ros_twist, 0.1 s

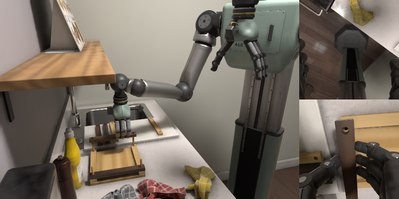R 548 -350 1004, 0 0 -100, 51 86 0, 18, tips 0 -20 145, 23 16 146, 0 16 147, -23 16 147. L 406 63 1327, 0 0 -100, 0 -100 0, 126, tips 0 76 145, 23 -74 147, 0 -74 147, -23 -74 147. Base. Camera 1057 343 1465, -66 -67 -33, -71 70 -1

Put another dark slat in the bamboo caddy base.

right_twist: {linear: {x: 0.002, y: 0.000, z: -0.025}, angular: {x: 0.00, y: 0.00, z: 0.00}}
right_gripper: {position: 0.003}
right_thumb: {thumb_x: 0.000, thumb_y: 0.000, thumb_z: 0.000}
right_index: {index_x: 0.000, index_y: 0.000, index_z: 0.000}
right_middle: {middle_x: 0.000, middle_y: 0.000, middle_z: 0.000}
right_ring: {ring_x: 0.000, ring_y: 0.000, ring_z: 0.000}
left_twist: {linear: {x: 0.000, y: 0.000, z: 0.000}, angular: {x: 0.00, y: 0.00, z: 0.00}}
left_gripper: {position: 0.126}
left_thumb: {thumb_x: 0.000, thumb_y: 0.000, thumb_z: 0.000}
left_index: {index_x: 0.000, index_y: 0.000, index_z: 0.000}
left_middle: {middle_x: 0.000, middle_y: 0.000, middle_z: 0.000}
left_ring: {ring_x: 0.000, ring_y: 0.000, ring_z: 0.000}
cmd_vel: {linear: {x: 0.000, y: 0.000}, angular: {z: 0.00}}
